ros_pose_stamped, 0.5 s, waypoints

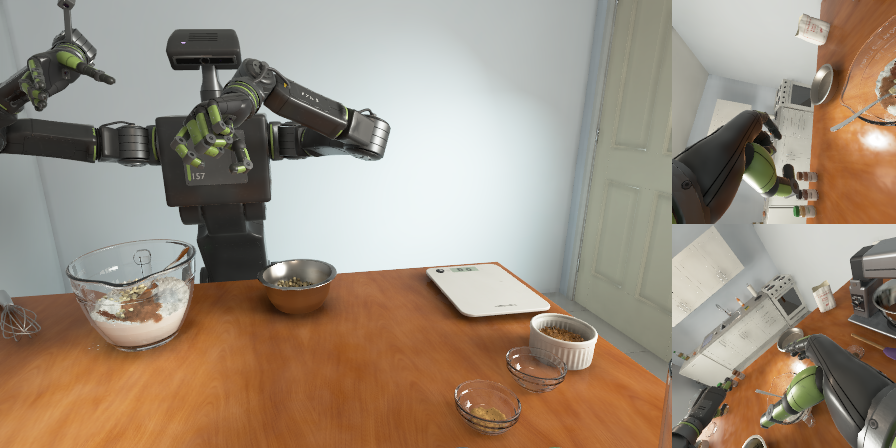R 426 -177 423, 58 71 -40, 73 -67 -13, 96, tips 15 -12 123, 21 106 124, 4 106 125, -13 107 122, -28 104 102. L 632 82 287, 62 21 -76, -58 77 -26, 25, tips 16 -19 107, 16 -75 108, 10 -42 74, -16 -37 66, -24 -40 58. Camera 1262 172 383, -95 12 -28, 13 99 -2
right_pose: {position: {x: 0.4264, y: -0.1766, z: 0.4232}, orientation: {x: -0.781, y: -0.303, z: -0.476, w: 0.269}}
right_gripper: {position: 0.0960}
right_thumb: {thumb_x: 0.0149, thumb_y: -0.0120, thumb_z: 0.1231}
right_index: {index_x: 0.0211, index_y: 0.1056, index_z: 0.1242}
right_middle: {middle_x: 0.0039, middle_y: 0.1063, middle_z: 0.1253}
right_ring: {ring_x: -0.0126, ring_y: 0.1067, ring_z: 0.1216}
right_little: {little_x: -0.0281, little_y: 0.1044, little_z: 0.1022}
left_pose: {position: {x: 0.6315, y: 0.0822, z: 0.2874}, orientation: {x: -0.340, y: 0.874, z: -0.015, w: 0.346}}
left_gripper: {position: 0.0248}
left_thumb: {thumb_x: 0.0164, thumb_y: -0.0185, thumb_z: 0.1067}
left_index: {index_x: 0.0163, index_y: -0.0750, index_z: 0.1080}
left_middle: {middle_x: 0.0101, middle_y: -0.0418, middle_z: 0.0736}
left_ring: {ring_x: -0.0156, ring_y: -0.0373, ring_z: 0.0665}
left_little: {little_x: -0.0240, little_y: -0.0397, little_z: 0.0582}

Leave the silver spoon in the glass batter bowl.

right_pose: {position: {x: 0.4261, y: -0.1758, z: 0.4234}, orientation: {x: -0.781, y: -0.303, z: -0.477, w: 0.268}}
left_pose: {position: {x: 0.6308, y: 0.0838, z: 0.2872}, orientation: {x: -0.341, y: 0.874, z: -0.015, w: 0.346}}
left_thumb: {thumb_x: 0.0160, thumb_y: -0.0178, thumb_z: 0.1076}
left_index: {index_x: 0.0157, index_y: -0.0747, index_z: 0.1078}
left_middle: {middle_x: 0.0143, middle_y: -0.0436, middle_z: 0.0743}
left_ring: {ring_x: -0.0186, ring_y: -0.0393, ring_z: 0.0663}
left_little: {little_x: -0.0218, little_y: -0.0395, little_z: 0.0598}
